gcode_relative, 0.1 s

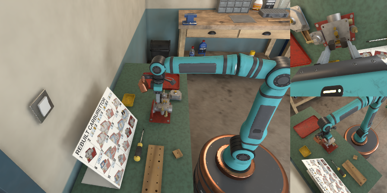R 622 84 141, 0 0 -100, -28 96 0, 54. Camera 338 846 871, 33 -67 -66, -91 -41 -4

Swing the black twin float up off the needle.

G91 G1 X4.5 Y1.3 Z-4.9 A0.0 B0.0 C0.0 S52.8
